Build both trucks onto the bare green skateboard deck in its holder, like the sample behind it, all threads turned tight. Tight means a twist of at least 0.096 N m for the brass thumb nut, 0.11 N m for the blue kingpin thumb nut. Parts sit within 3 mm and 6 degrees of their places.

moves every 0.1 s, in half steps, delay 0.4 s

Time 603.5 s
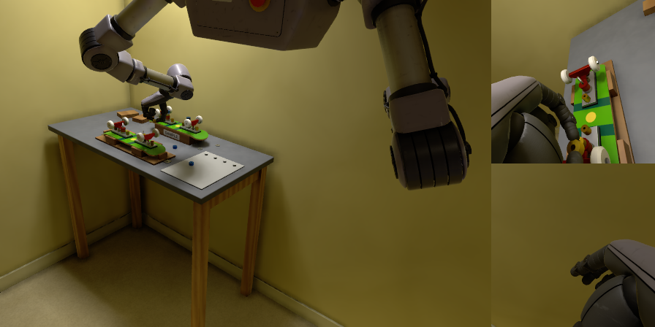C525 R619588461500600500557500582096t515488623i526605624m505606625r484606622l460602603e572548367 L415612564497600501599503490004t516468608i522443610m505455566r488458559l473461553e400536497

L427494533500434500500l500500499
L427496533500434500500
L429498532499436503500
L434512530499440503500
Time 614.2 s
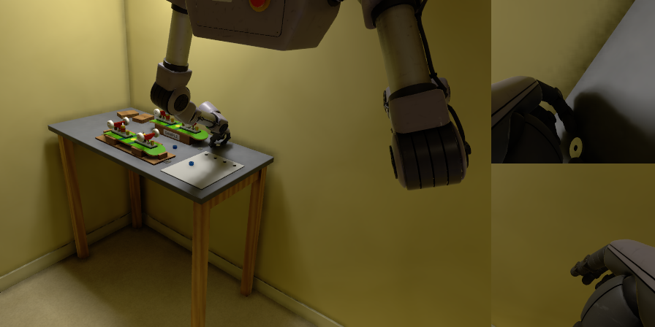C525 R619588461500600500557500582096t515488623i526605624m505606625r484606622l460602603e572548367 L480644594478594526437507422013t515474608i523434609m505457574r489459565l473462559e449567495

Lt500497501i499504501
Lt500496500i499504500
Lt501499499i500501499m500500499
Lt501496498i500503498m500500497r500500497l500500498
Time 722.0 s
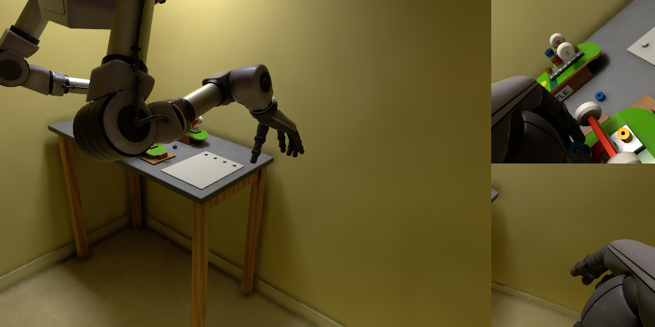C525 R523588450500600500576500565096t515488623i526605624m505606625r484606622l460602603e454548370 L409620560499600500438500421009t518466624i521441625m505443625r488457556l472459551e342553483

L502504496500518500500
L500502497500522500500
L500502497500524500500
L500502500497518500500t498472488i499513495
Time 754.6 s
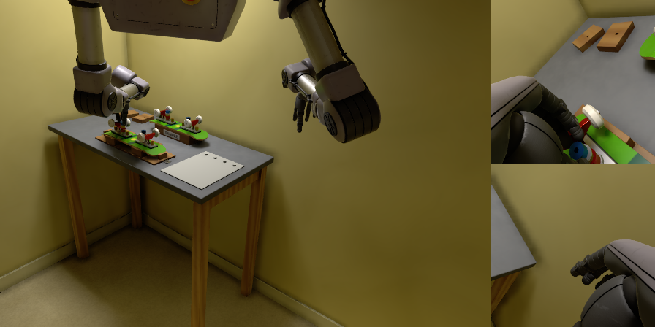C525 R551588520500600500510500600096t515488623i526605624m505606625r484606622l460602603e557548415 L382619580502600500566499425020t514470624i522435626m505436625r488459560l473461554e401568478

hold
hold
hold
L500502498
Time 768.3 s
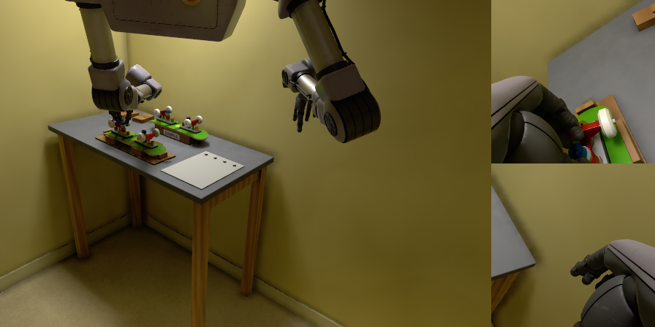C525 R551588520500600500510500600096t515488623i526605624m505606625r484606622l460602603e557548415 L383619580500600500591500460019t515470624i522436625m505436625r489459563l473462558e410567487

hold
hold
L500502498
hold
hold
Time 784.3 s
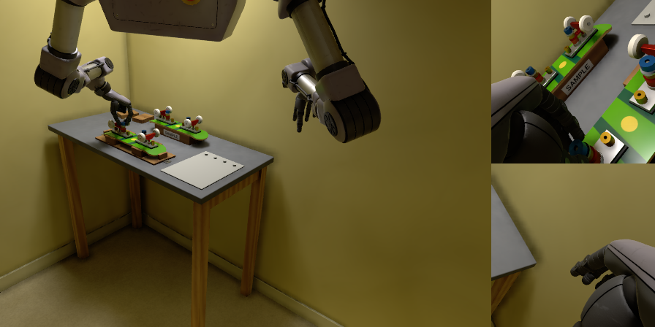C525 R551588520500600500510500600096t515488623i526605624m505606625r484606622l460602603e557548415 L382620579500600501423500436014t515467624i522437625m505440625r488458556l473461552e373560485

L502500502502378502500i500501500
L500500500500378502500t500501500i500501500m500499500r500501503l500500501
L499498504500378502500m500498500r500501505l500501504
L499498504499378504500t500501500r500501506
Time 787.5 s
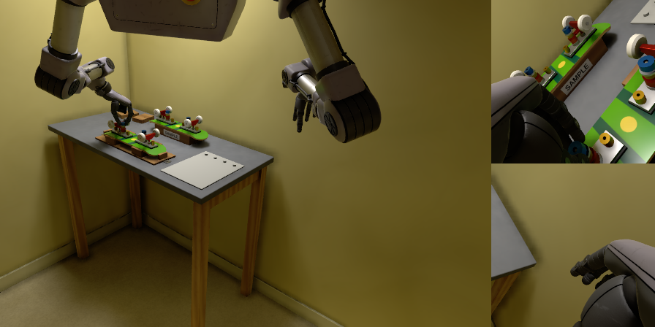C525 R551588520500600500510500600096t515488623i526605624m505606625r484606622l460602603e557548415 L382620579499600501420500440010t515466624i522440625m505441625r488459557l473461553e372559487

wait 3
Lt500496499i500503499m500501499
L500498500500492500500t500501500i500501500m500501500
L500498500500454500500i500499500m500499500
L502500500500412500500
L502500498500386500500t500501500i500499500m500499500
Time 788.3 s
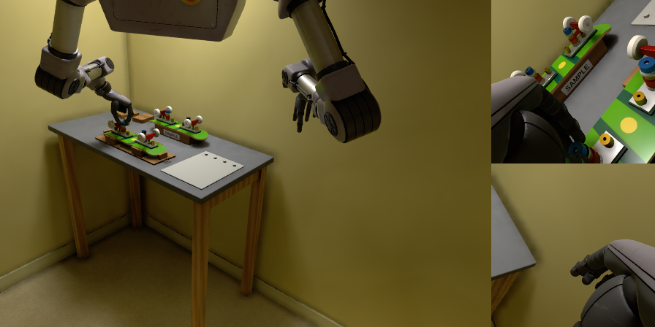C525 R551588520500600500510500600096t515488623i526605624m505606625r484606622l460602603e557548415 L383620579500600500420500440011t515467624i522440626m505440625r488457556l472460551e372559488

L502500500502380500500i500499500m500499500
L502500500502380502500t500503500i500496500m500497500
L502500500500380502500t500502500i500497500m500497500
L502500500500382502500m500498500
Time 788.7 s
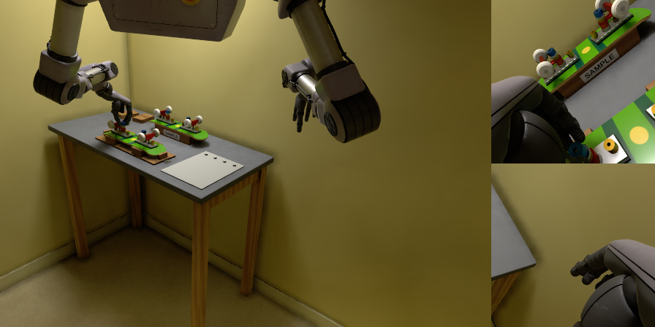C525 R551588520500600500510500600096t515488623i526605624m505606625r484606622l460602603e557548415 L383620579500600499450499414015t515468625i522439626m505439625r488457556l472460551e375561482

L499500504500382502500i500499500r500502504l500501503
L501500504500380502500r500503506l500501504
L502498502499388504500i500500499r500503507l500501505
L500498500499426504500r500501506l500501505
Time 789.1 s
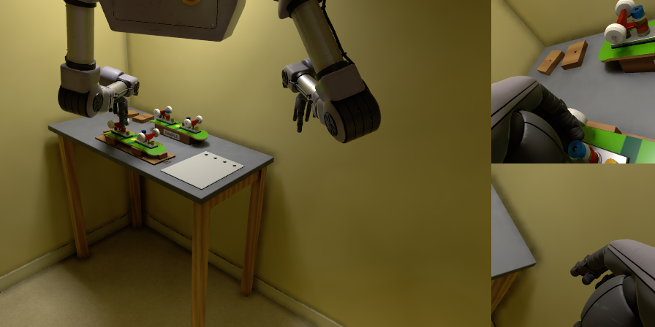C525 R551588520500600500510500600096t515488623i526605624m505606625r484606622l460602603e557548415 L383620579501600499540499408020t515471624i522436626m505435626r488457556l472460551e398568476

L498500500499468504500r500500504l500501504
L498502498
Lr500500501
Ll500500501
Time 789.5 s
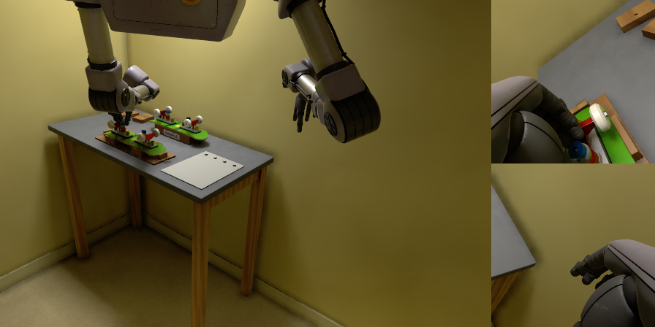C525 R551588520500600500510500600096t515488623i526605624m505606625r484606622l460602603e557548415 L383619580501600500589499455020t515471624i522436625m505435625r489460563l473461556e408567485

hold
hold
L500502500
hold
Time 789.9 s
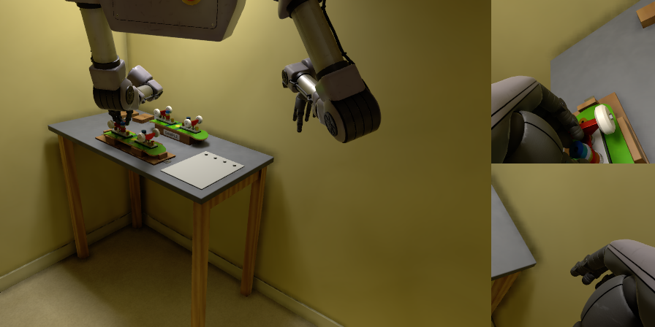C525 R551588520500600500510500600096t515488623i526605624m505606625r484606622l460602603e557548415 L383619580499600500592500460020t515471624i522436625m505435625r489460566l473462559e410566488

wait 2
L500500500500500498500t500496500i500503500m500504500
Lt500495500i500504500m500505500
L498500498500502500500t500495500i500504500m500505500
L500500498500510500500t500495500i500504500m500501500
L500502498500548500500t500497499i500501500m500502499
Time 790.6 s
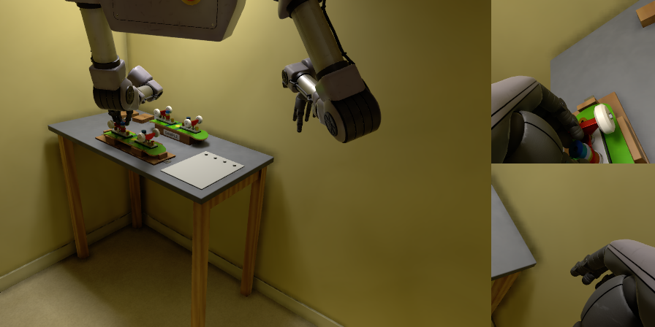C525 R551588520500600500510500600096t515488623i526605624m505606625r484606622l460602603e557548415 L383620580499600499592500460020t515471624i522436625m505436625r489460566l473462560e410566488

L500502498500590500500t501492498i500503499m500505498r500500499l500500498
L501502496500614500500t501488496i500506498m500507497r500500497
L501500496500618500500t501488496m500507497l500500497
L500500498500620498500i499507497r500500497
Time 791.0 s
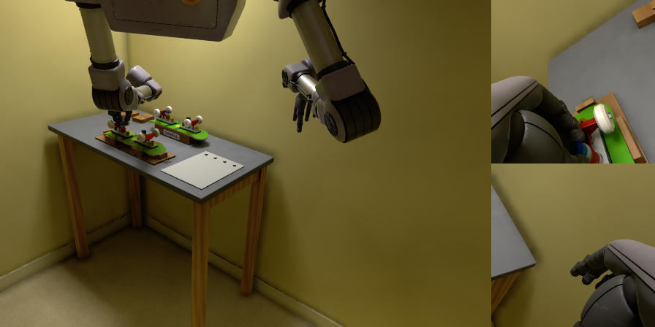C525 R551588520500600500510500600096t515488623i526605624m505606625r484606622l460602603e557548415 L383620580500600500589500455013t515467625i522439626m505438626r489460566l473462560e410567487

L500500498500618498500t500489496r500500497l500500498
L500500498500618498500l500500498
L500500498500620498500r500500497l500500498
L500500498500620498500
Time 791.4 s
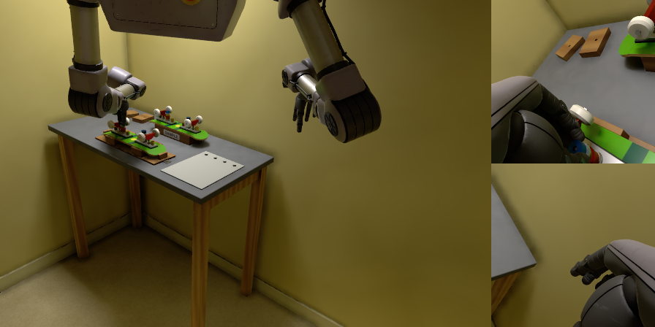C525 R551588520500600500510500600096t515488623i526605624m505606625r484606622l460602603e557548415 L383620579499600499522499402010t516465624i522439625m505440625r489460562l473462557e394568475

L500498498501614496500t499489497r500499497l500499498
L500498500501574496500
L500498500501530496500
Lt499489496i500506499m500505498r500499499l500499498
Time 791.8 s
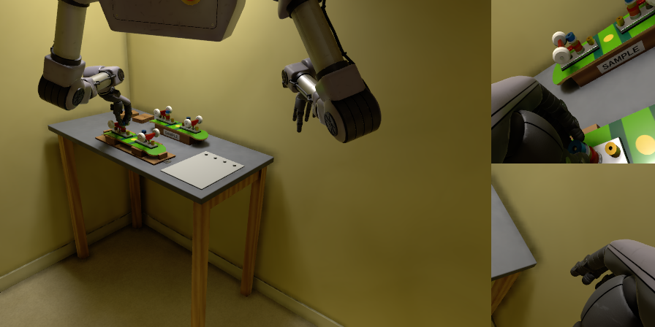C525 R551588520500600500510500600096t515488623i526605624m505606625r484606622l460602603e557548415 L382620579498600500453499412010t516465624i522439625m505440625r489460559l473462554e379564477

hold
L502498500498500500500t500493498i500504499m500504499r500499499
Lt500494498i500503499m500503499
L502500500t500498499i500501499m500501499
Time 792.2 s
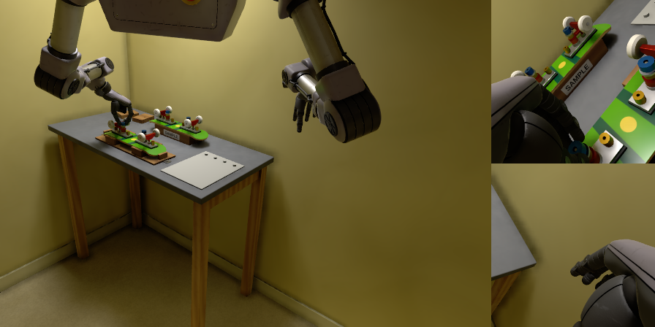C525 R551588520500600500510500600096t515488623i526605624m505606625r484606622l460602603e557548415 L382620579500600501420500441011t515465624i522439625m505440625r488459557l473461552e372559487

L500500500500490500500t500499500i500499500m500500499r500501501l500500501
L502500500500452500500t500499500m500499500
L502500498500412502500t500500499i500499500m500499500
L505502497500386500500t500500499i500499500m500499500
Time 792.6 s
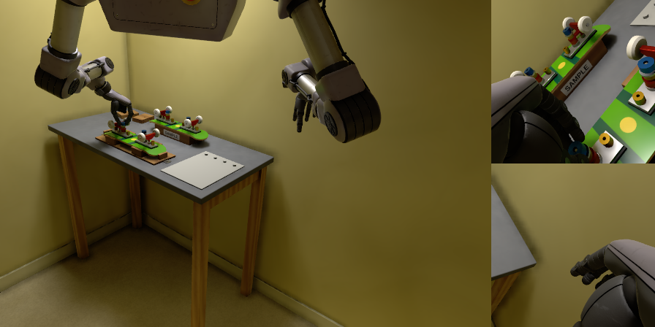C525 R551588520500600500510500600096t515488623i526605624m505606625r484606622l460602603e557548415 L382620579500600500420500441012t515466624i522439625m505440626r488458556l472460551e372559488

L504500501502380500500t500503500i500497500m500497500
L502500502502380500500i500498500
L502498502502380502500t500502500i500499500
L500500500500382502500r500501504l500501503
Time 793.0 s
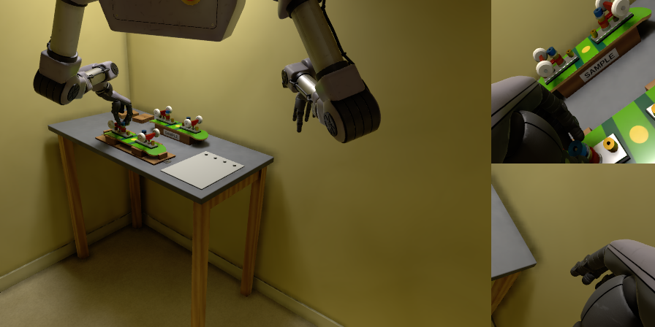C525 R551588520500600500510500600096t515488623i526605624m505606625r484606622l460602603e557548415 L383620579499600499450499414015t514467624i522437625m505438626r488459557l472460552e375561481

L500500502500382502500t501501500r500501505l500502505
L499500504500378502500r500501506l500502505
L501498504499386504500r500500505l500501504
L500496502499424504500
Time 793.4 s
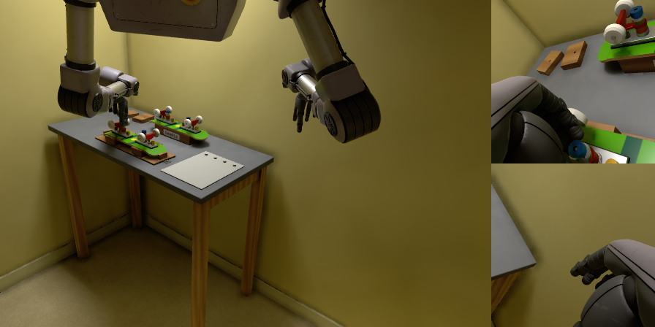C525 R551588520500600500510500600096t515488623i526605624m505606625r484606622l460602603e557548415 L383620579501600499530499405019t514470624i522435625m505435626r488459557l472460552e393568474

Lr500500502
Ll500500501
hold
Lt500499500i500501500m500502500
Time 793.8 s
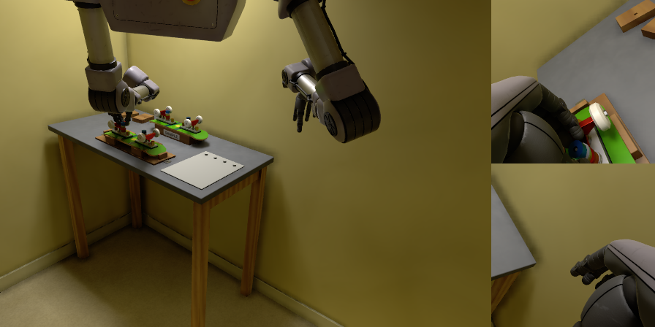C525 R551588520500600500510500600096t515488623i526605624m505606625r484606622l460602603e557548415 L383620580501600500589499454020t515471624i522435625m505435626r489460564l473463558e408567484

L500502500t500496500i500504500m500506500
Li500504500
Lt500496500i500505500m500506499
L502500500500510500500t500501500i500501500m500501499
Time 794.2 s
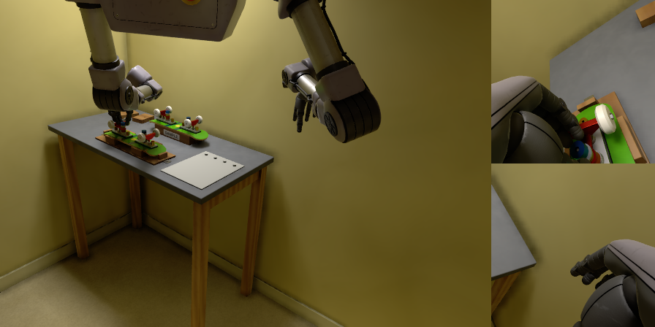C525 R551588520500600500510500600096t515488623i526605624m505606625r484606622l460602603e557548415 L383620579500600500592500460020t515470624i522436625m505436626r489460566l473463559e410567488

L502502500500548500500t500495498i500503499m500503498l500500499
L502502498500588500500t501488496i500506498m500506497r500500497l500500498
L501500496500612500500t501489497l500500497
L500500498500620498500t500489497m500507497r500500497
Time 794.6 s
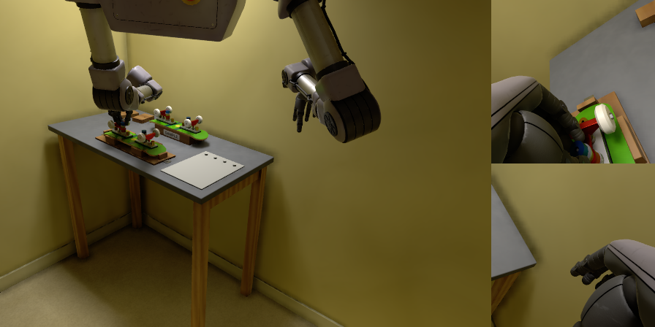C525 R551588520500600500510500600096t515488623i526605624m505606625r484606622l460602603e557548415 L383620579500600500591500459013t515468624i522439626m505441626r489460566l473463559e410567488

L500500498500620498500t499488496i499508497m500508497r500500497l500500498
L502500498500620498500t499486495i499510496l500500498
L502500498500620498500r500500497l500500498
L504500499500618498500m500505498r500499497l500500498
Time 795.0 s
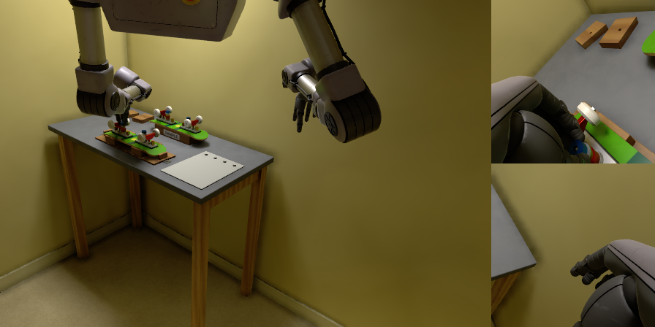C525 R551588520500600500510500600096t515488623i526605624m505606625r484606622l460602603e557548415 L383620579499600499543499410011t517466624i522438626m505441625r489460563l473463557e399568476

L504500499500622498500t497488496l500499498
L502500500500500500500
L504502499t498487496i499513496m500501500r500499498l500499498
hold
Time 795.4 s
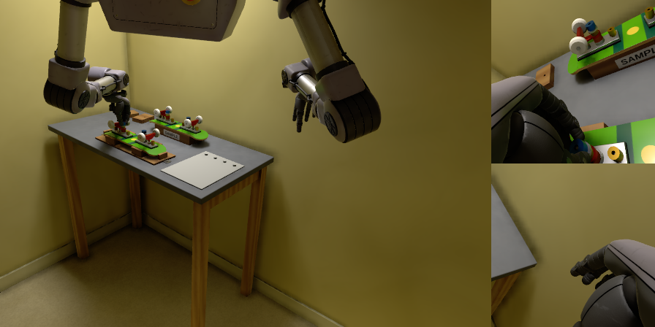C525 R551588520500600500510500600096t515488623i526605624m505606625r484606622l460602603e557548415 L382620579498600499471499404009t518465623i522438625m505444624r489460559l473463554e384565475

Lt504487496r500499499l500499499
L505502497
L502500500500500500500t505486495i499512496m500502499r500499499l500499499
hold
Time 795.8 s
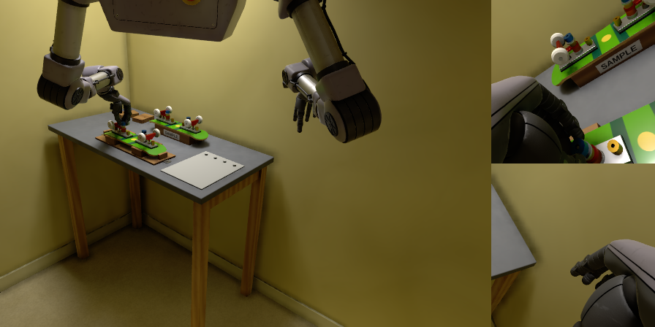C525 R551588520500600500510500600096t515488623i526605624m505606625r484606622l460602603e557548415 L382620579498600500460499408007t512464623i522438625m505446624r488458557l473461552e378563478

hold
hold
hold
L500500500500500500500t505485495i499513496m500501500
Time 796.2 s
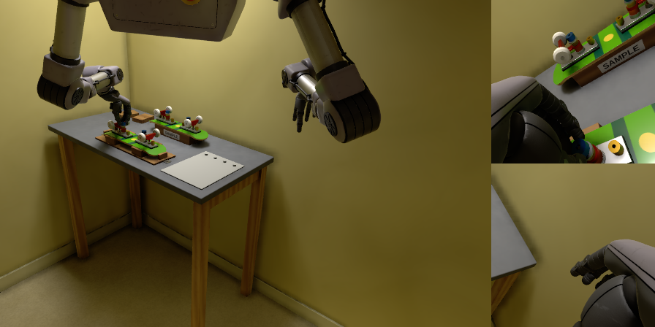C525 R551588520500600500510500600096t515488623i526605624m505606625r484606622l460602603e557548415 L382620579498600500461499408007t513464623i522438625m505446623r488457556l472460551e379563478

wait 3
L504502499500498500500t503490497i499509497
L505502497498492498500t501498499i500502499m500501500
L509502495498470498500t500501500i500499500m500499500
L511502496498446498500
L511502496501430496500t501500500i500499500m500499500
L509502497503430496500t501500500i500499500m500500499
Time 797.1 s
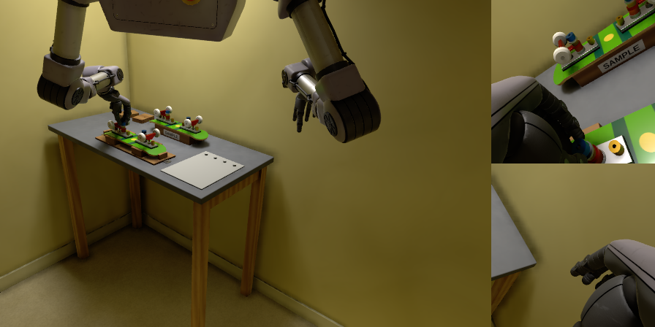C525 R551588520500600500510500600096t515488623i526605624m505606625r484606622l460602603e557548415 L382620579498600500461499408007t513465623i522438626m505446624r488457555l472460551e379563478

L509502497502454498500t501502500i500496500m500498499
Lt500503500i500497500
Li500499500m500500499
Lt500500499
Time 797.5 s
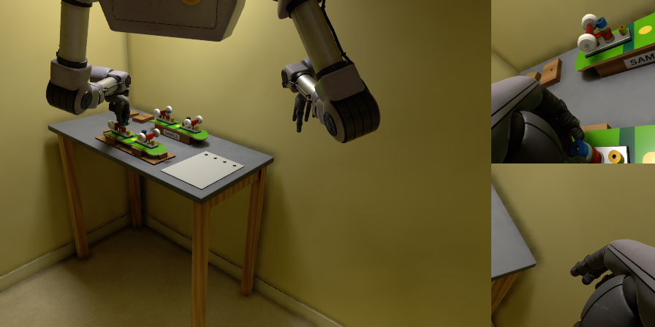C525 R551588520500600500510500600096t515488623i526605624m505606625r484606622l460602603e557548415 L382620579500600500503500400013t513467624i522436626m505442625r488457555l472460551e389567474

Lt502499501i500503500m500498501r500503511l501502509
Lt502497501i499506500
L502502498t501497501i499506500
Lt500495500i499507499
